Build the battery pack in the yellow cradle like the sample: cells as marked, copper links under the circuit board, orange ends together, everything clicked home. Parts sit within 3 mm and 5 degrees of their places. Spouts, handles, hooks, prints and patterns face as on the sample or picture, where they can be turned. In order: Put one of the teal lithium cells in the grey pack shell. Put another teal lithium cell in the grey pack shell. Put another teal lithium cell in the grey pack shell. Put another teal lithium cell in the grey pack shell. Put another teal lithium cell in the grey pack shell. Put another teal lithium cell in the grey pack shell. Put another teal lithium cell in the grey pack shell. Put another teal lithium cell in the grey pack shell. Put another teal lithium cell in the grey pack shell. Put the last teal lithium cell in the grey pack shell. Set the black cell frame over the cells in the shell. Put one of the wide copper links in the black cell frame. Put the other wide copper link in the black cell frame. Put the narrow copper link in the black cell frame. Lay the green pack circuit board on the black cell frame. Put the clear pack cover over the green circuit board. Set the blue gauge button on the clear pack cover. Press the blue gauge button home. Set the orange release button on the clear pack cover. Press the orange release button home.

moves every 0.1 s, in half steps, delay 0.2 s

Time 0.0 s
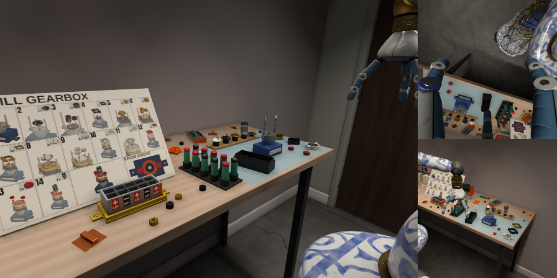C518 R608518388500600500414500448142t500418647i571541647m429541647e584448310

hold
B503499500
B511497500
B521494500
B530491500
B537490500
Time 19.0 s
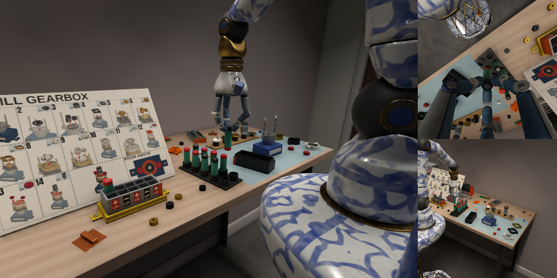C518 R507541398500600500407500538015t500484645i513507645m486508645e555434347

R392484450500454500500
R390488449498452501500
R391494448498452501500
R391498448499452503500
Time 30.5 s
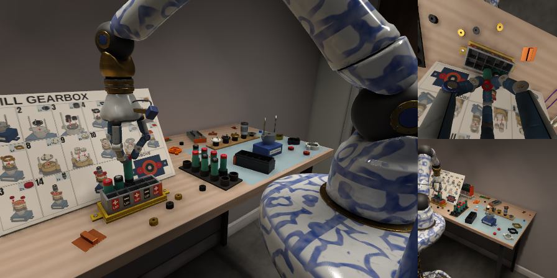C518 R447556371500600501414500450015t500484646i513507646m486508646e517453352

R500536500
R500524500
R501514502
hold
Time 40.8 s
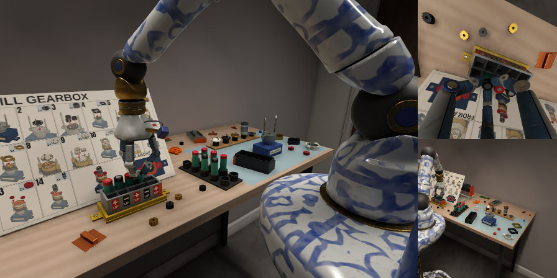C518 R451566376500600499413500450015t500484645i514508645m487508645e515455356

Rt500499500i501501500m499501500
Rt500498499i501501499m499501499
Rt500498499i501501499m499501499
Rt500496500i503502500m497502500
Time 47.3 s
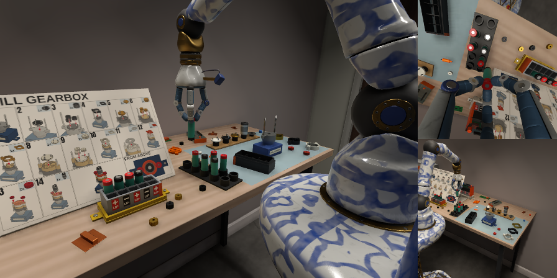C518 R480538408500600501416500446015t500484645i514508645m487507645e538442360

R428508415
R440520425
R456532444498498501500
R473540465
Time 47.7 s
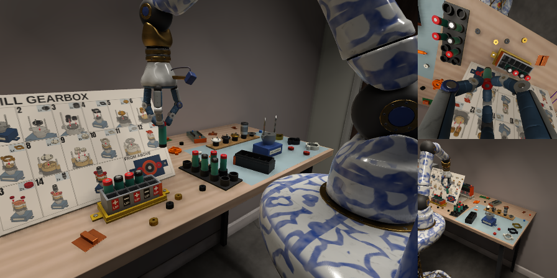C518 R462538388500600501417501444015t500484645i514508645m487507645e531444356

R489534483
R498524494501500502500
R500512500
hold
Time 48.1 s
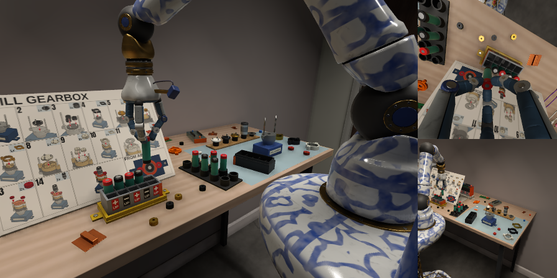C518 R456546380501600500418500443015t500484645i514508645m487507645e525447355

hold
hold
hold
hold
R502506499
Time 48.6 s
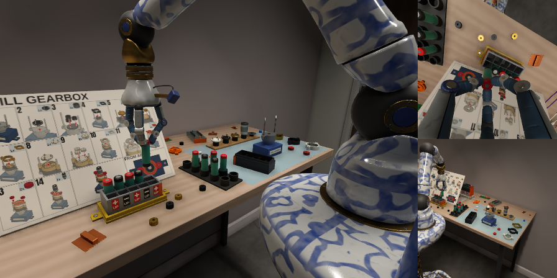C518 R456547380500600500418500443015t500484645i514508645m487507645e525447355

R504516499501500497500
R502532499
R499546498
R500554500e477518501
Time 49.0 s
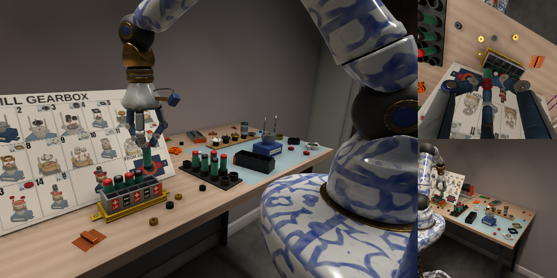C518 R456550379501600501418501443015t500484645i514508645m487507645e524448355

R500554500
R499546498
R500534500
R500522500
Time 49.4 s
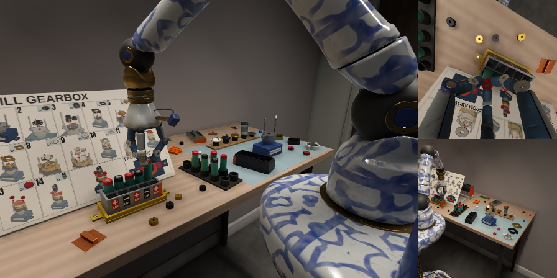C518 R456562379501600501418502443015t500484645i514508645m487507645e519452356

R500514500
hold
hold
hold
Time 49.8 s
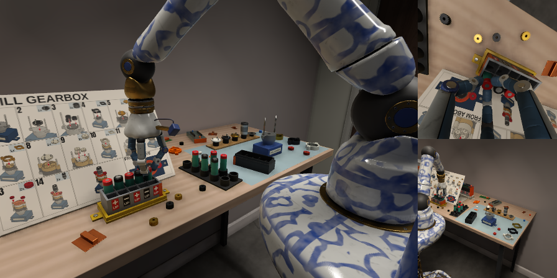C518 R456566379501600501418502443015t500484645i514508645m487507645e517454357

Rt500507497i492494496m508496496
R500498500t500500501i499500500m501500500
Rt500499500i501500500m499500500
Rt500499500i501501500m499501500
Rt500498499i501501499m498501499
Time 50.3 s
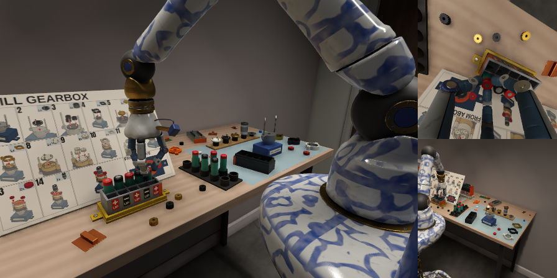C518 R456566379501600501418502443017t500482646i515508646m486508646e517454357

Rt500498499i502501499
Rt500498500i502501500m497502500
R500492500t500497501i503502501m496502501
R502482499t500497501i503502501m496502501
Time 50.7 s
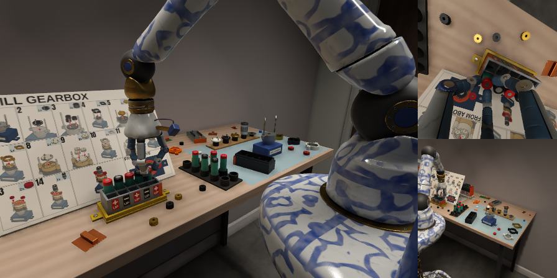C518 R456566379501600501418502443022t500480645i516509645m485509645e517454357

R503468501i503502501m497502501
R504454505501502497500
R513450516503506497500t500499500
R525454531504510494500m499501501
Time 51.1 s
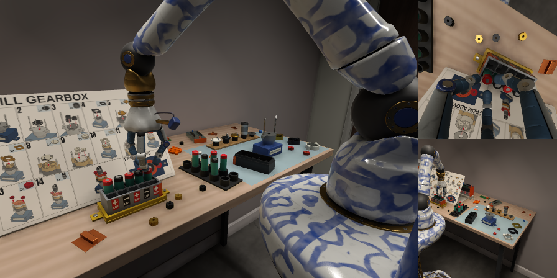C518 R456561380501600501417502444029t500477646i520511646m481511646e519452356

R542462552508518493500
R557472572513524489500
R568482585515528488500
R570490591516530487500
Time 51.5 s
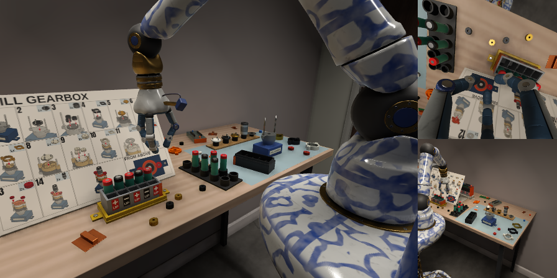C518 R463552388506600505412508453031t500476646i520512646m479512647e524448355

R569502587516528487500
R561510577513524490500
R544522558510516494500
R531532539509510494500
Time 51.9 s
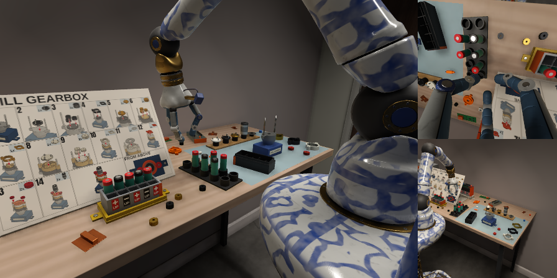C518 R479551407517598514406520474031t500476646i520512646m479512647e526447358

R515532522506506498500
R506526509504504499500
R503516501
hold
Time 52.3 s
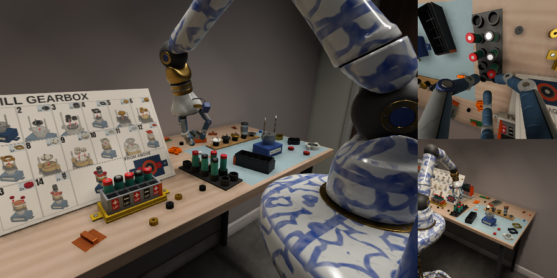C518 R485557415521596517405524482031t500476646i520512646m479512647e524450361

hold
R500500500
R499506498
R499514498
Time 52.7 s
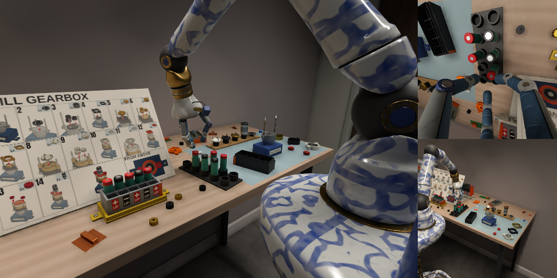C518 R485558415521596518405525482031t500476646i520512646m479512647e523451361

R498526501e485510500
R498534501
R500534500
R500528500
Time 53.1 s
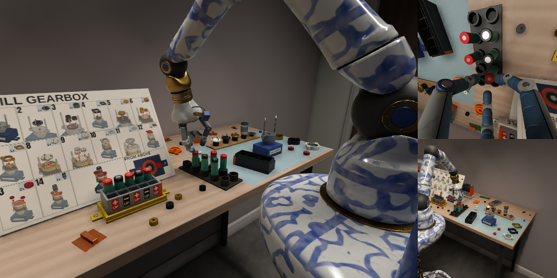C518 R485562415522596518405525482031t500476646i520512646m479512647e522452361

R500520500
R500512500
hold
hold
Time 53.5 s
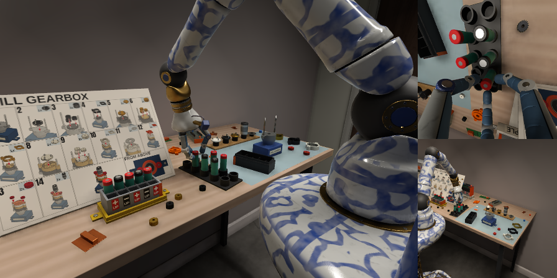C518 R485568415522596518405525482031t500476646i520512646m479512647e519455363

R500500500
hold
Rt500502501i499499501m503498500
Rt500508501i494496501m508495500
Rt500505500i497498500m503498499
Rt500506498i492495497m508495497
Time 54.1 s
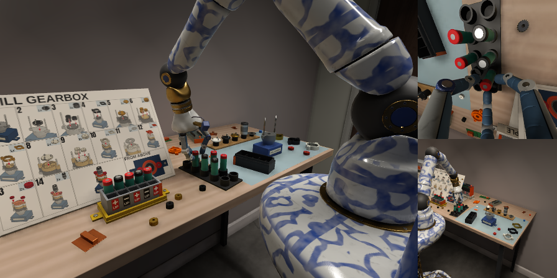C518 R485569415521596518405525482031t500477647i520512646m480512647e518455363

Rt500511494i485492492m515491492
Rt500516492i479488488m521488488
hold
Rt500515493
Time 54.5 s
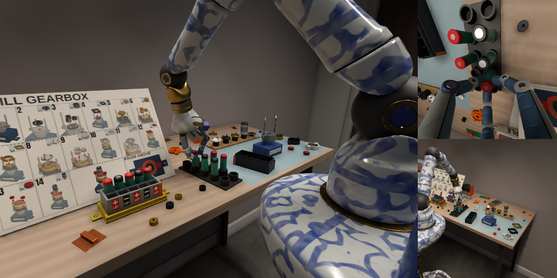C518 R485569415521596518405525482017t500483646i515508646m486508646e518455363

hold
hold
R502488499
R502476499
R502460499
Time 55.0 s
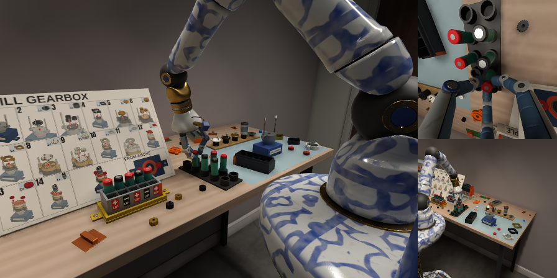C518 R485568415521596518405524482015t500484646i514508646m487507645e518455363

R500446500
R500432500
R499424498
R493428488500494500500
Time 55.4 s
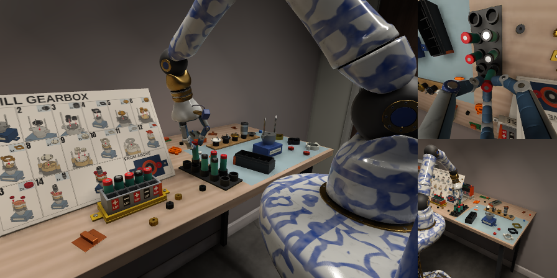C518 R485559415521596518405524482015t500485646i514508646m487507645e522451361

R480438471498488501500
R460450449498482501500
R445460427496476501500
R432470411496468500500
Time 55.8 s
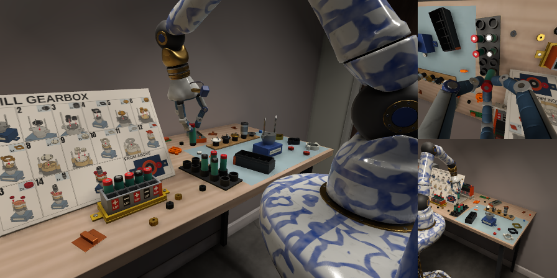C518 R481544410519596518406523476015t500485646i514508646m487507645e528446357

R428476404496464501500
R424486401496462501500
R426490400496460501500
R424498401497460503500
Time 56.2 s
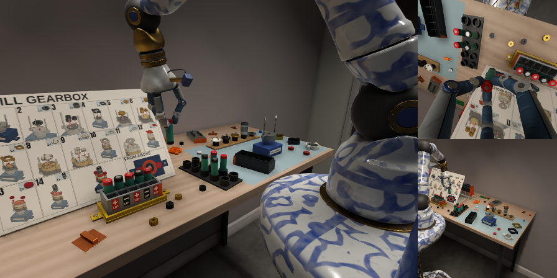C518 R466538391514597520414522453015t500485646i514508646m487507645e528445351

R426504400499462503500e469516469
R432514409498468501500e462522470
R441524420498474501500
R456536442499480503500
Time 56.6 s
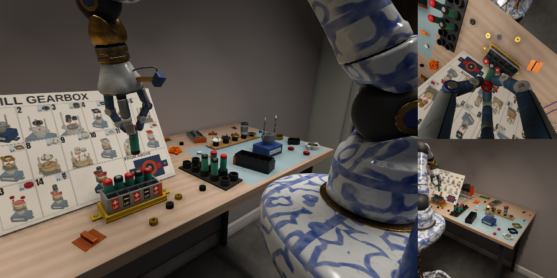C518 R449538369507597522431521430015t500485646i514508646m487507645e522447345

R473542463501486502500
R487536484
R496526495498498501500
R502512499
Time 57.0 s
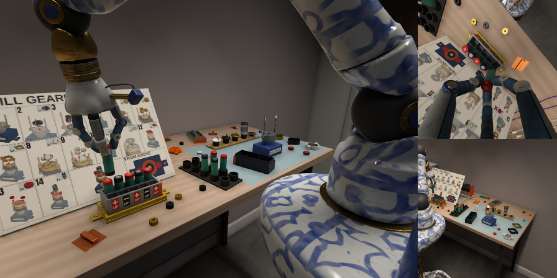C518 R440546358504597523441521422015t500485646i514508646m487507645e514453341

hold
R500498500501500502500
hold
hold
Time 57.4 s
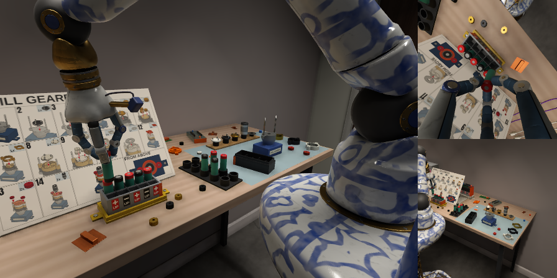C518 R440548358503598522441520421015t500485646i514508646m487507645e513454341

R503506503498500501500
R506514504496500501500
R505528502496500501500
R503540501496500501500
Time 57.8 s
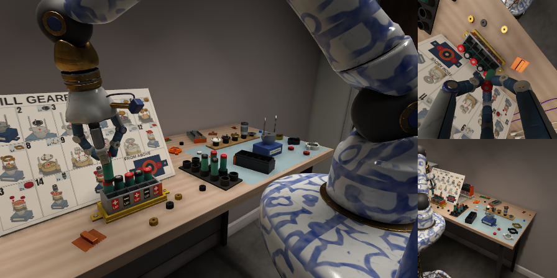C518 R441550358503598521441519421015t500485646i514508646m487507645e514453341

R501548502
R501546502
R500540500
R499532498
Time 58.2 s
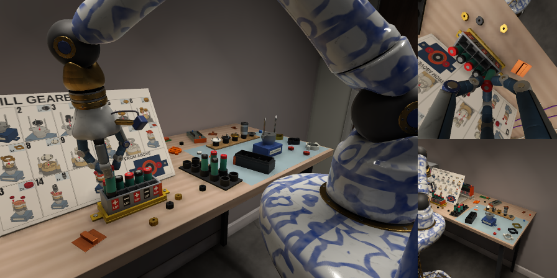C518 R441559359502598519441517421015t500485646i514508646m487507645e512455343

R500522500
R500512500
hold
hold
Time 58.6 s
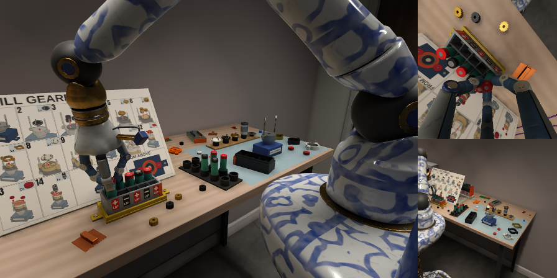C518 R441565359502598519441517421015t500485646i514508646m487507645e509458343

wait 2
Rt500511495i486491492m515493492
Rt500504499i495497498m505497498
Rt500499500i500501500m499500500
Rt500499500i501501500m499500500
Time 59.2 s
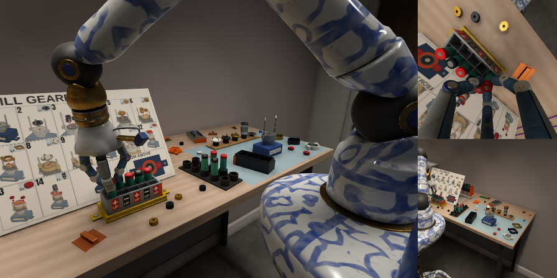C518 R441565358502598519441517421015t500485646i514508646m487507645e509458343

Rt500498499i501501499m499501499
Rt500498499i502501499m498501499
R500498500t500495500i504502500m496502500
R500490500m495503501
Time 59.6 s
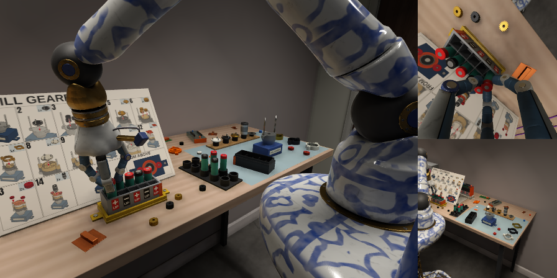C518 R441565358502598519441517421020t500482646i516509646m485508646e509458343

R503480501t500496501
R506464504500502500500
R510448509498506501500
R526442526496512501500
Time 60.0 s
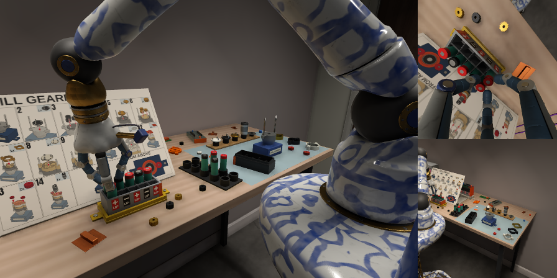C518 R441563359502598520441517421029t500477646i520511646m481511646e510457343

R547448548496518501500
R568458570493526505500
R584468583491532506500
R594478590491538504500
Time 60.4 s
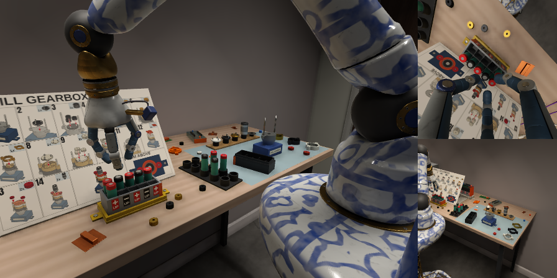C518 R447552364502598517434514426030t500477647i520511646m480511646e518451345

R595486589489540504500
R595494589488540503500
R596500591490540502500
R591510589490538502500
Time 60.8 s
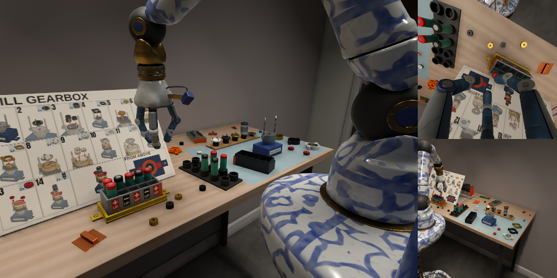C518 R466546382501600510416506446030t500477647i520511646m480511646e532442351

R582518584492532501500
R563530567494524500500e500506526
R544542545496518500500
R523540525497510499500
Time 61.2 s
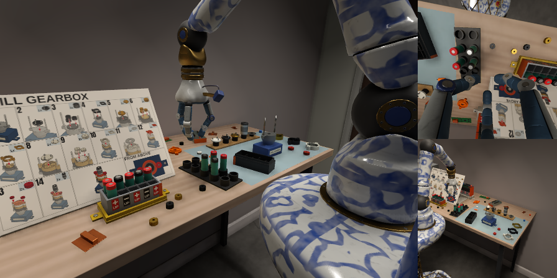C518 R486548401500600502404501471030t500477647i520511646m480511646e540440357

R511532511499504498500
R503518503500502500500
hold
hold
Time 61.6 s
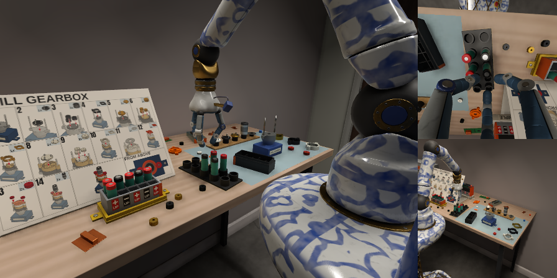C518 R493556408500600499402500480030t500477647i520511646m480511646e537443362

R498500501
R498506501502500499500
R498514501
R500524500
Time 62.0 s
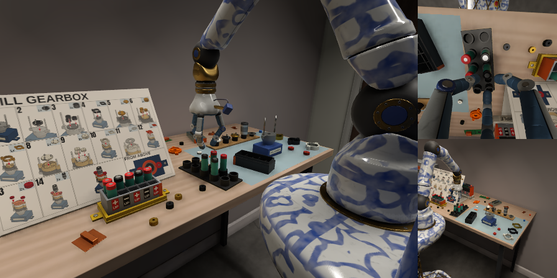C518 R493557408500600500402500480030t500477647i520511646m480511646e537443362

R500532500
R500534500
R500528500
R500518500
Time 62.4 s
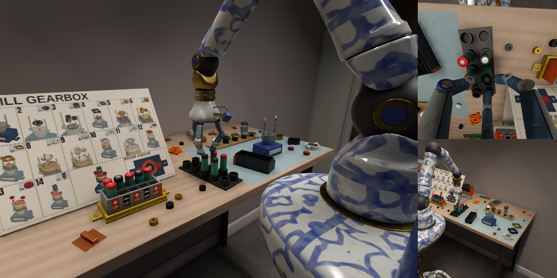C518 R493563408501600500402501480030t500477647i520511646m480511646e535445364

R500510500
R500506500
hold
hold
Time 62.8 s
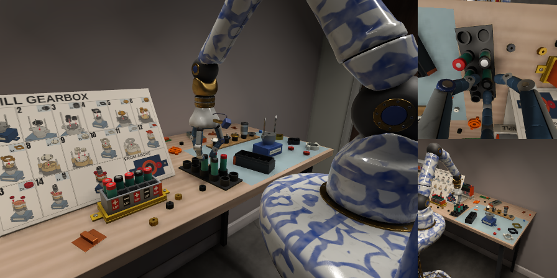C518 R493567408501600500402501480030t500477647i520511646m480511646e533446366

hold
Rt500506500i496498500m504498500
Rt500511500i491495500m509495500
Rt500504498i495498498m505497498
Rt500501500i499500500m501500500
Rt500504498i496498498m504498498
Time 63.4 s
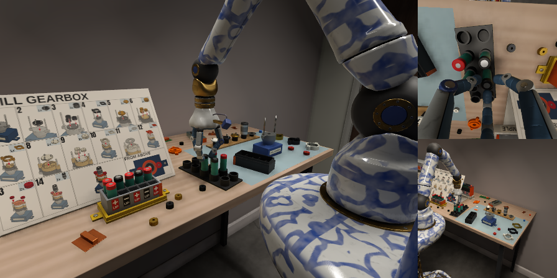C518 R493567408501600500402501480022t500482647i517510646m483510646e533446366

Rt500511496i488493494m512493494
Rt500516492i481489489m519489489
Rt500516492i480489488m520489488
hold
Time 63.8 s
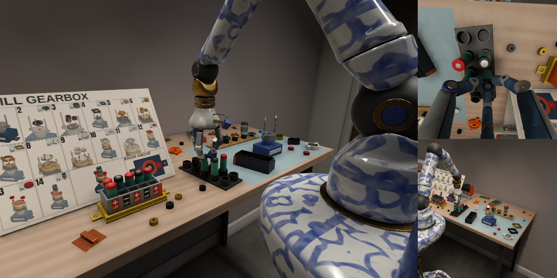C518 R493567408501600500402501480017t500485646i515508646m486508646e533446366

Ri481489489m519489489
hold
Rt500514493
hold
R500494500
R500484500
R500470500
